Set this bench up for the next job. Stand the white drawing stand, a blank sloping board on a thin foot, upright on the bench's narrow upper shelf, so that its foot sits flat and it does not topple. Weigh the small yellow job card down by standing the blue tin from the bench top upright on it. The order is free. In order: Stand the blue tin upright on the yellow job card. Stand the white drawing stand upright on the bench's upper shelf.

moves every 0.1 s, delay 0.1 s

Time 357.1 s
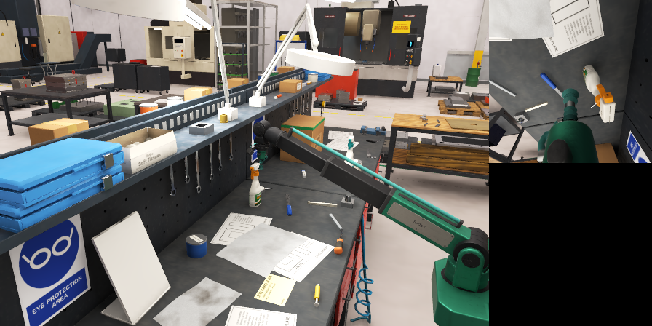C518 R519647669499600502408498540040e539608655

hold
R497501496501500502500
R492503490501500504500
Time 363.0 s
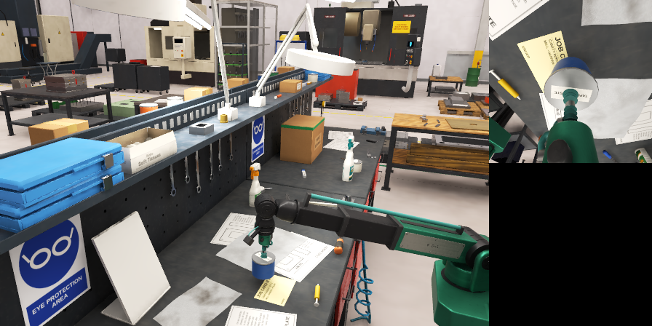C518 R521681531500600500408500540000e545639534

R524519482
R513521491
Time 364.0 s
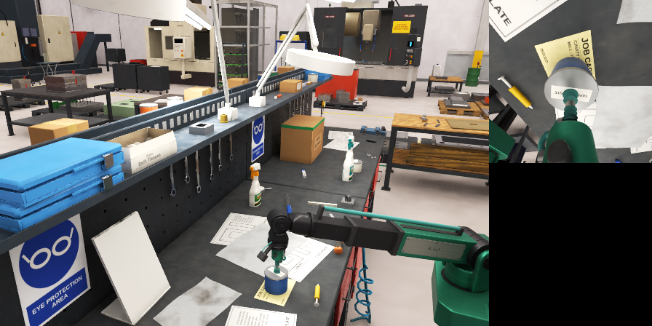C518 R527690526500600500408500540000e551647530

R501505500
R500499500
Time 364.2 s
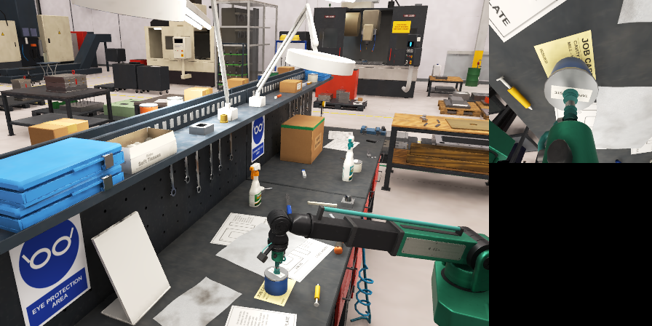C518 R527691526500600500408500540000e551648530

hold
hold
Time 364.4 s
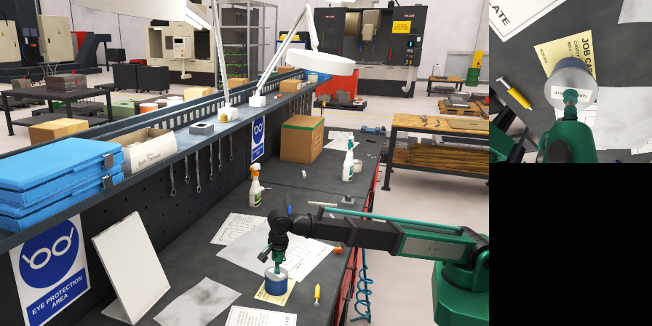C518 R527691526500600500408500540000e551648530

hold
hold
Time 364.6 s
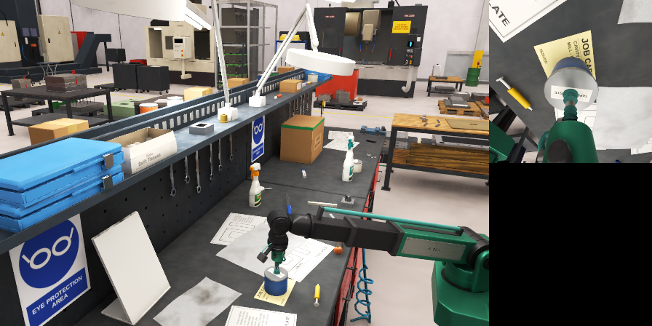C518 R527691526500600500408500540000e551648530

hold
R501499500500500500530
R501498500
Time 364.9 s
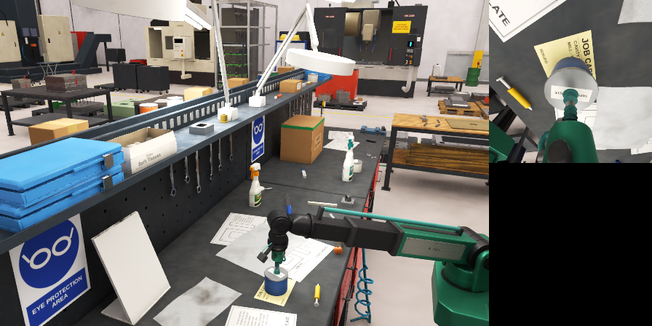C518 R527691526500600500408500540000e551648530

R500491500501500501500
R498482500502499502500
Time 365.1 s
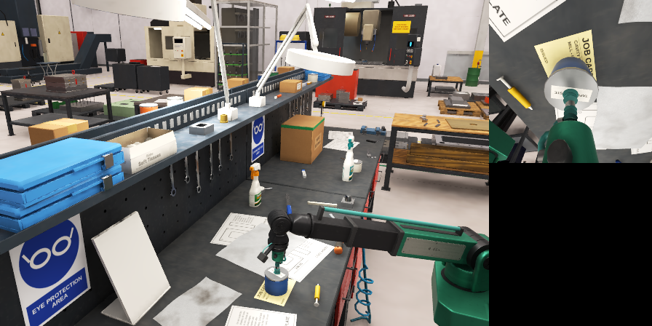C518 R527690526500600500408499540040e552647530

R494473498503498505500
R486470496505497508500
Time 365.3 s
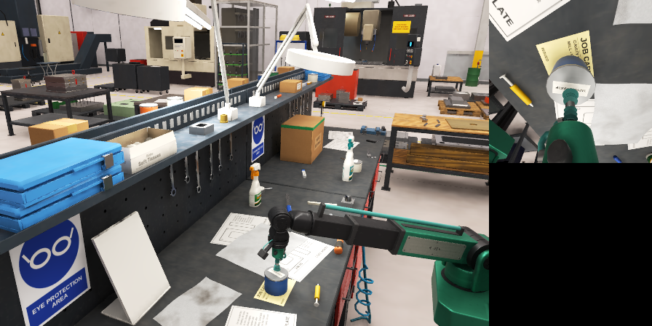C518 R526684526497600502408496539040e552642529

R472476492507497511500
R458484489508496512500
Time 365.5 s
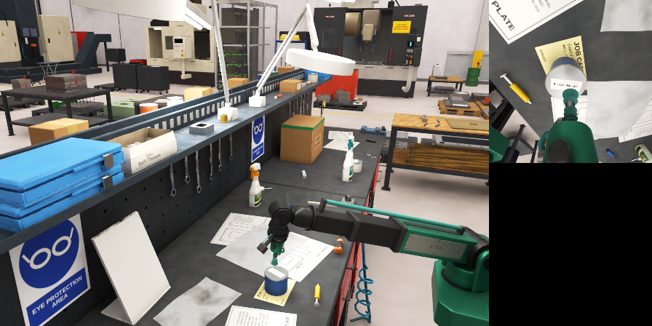C518 R521679525489599507408487536040e550638526

R449490486509496513500
R446492485509496514500
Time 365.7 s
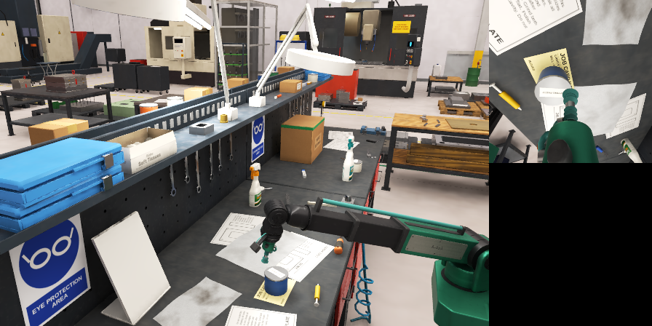C518 R511677522480597512408477533040e544636521

R444492484510495515500
R445492485510495515500
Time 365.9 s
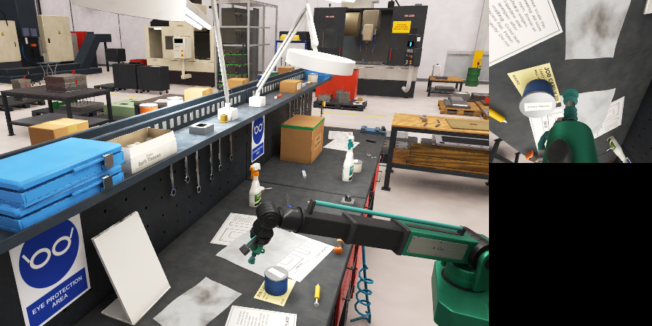C518 R500675519470594518410466528040e538636515

R444492484510495516500
R444493484510495516500
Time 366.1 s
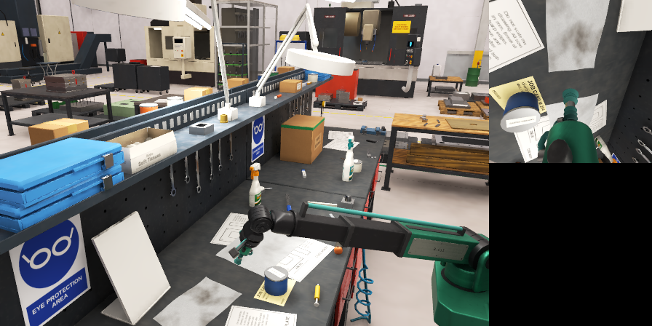C518 R488673515459588523414454522040e531637510

R443494485510495516500
R445494484509495515500
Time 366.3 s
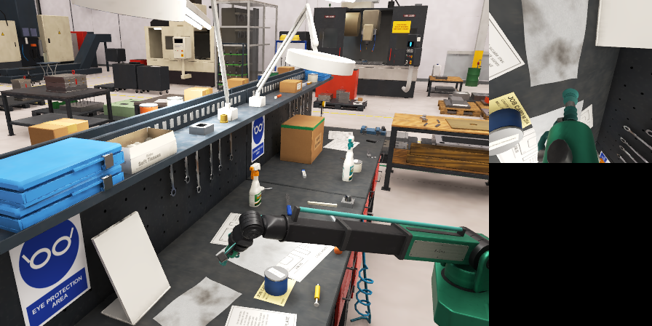C518 R476672512449581528419444515040e525639505

R444494484509495515500
R443494484510496515500
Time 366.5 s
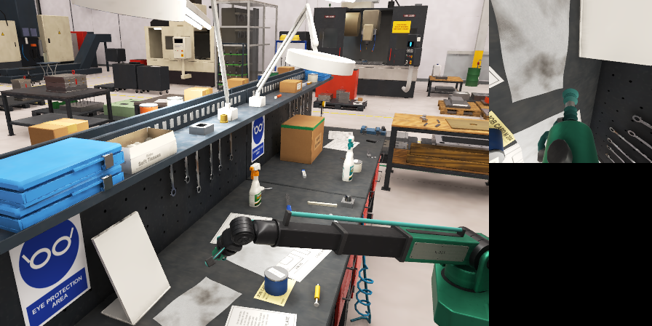C518 R465671509440574531425435509040e518641501

R443495485510496516500
R444496485510495516500
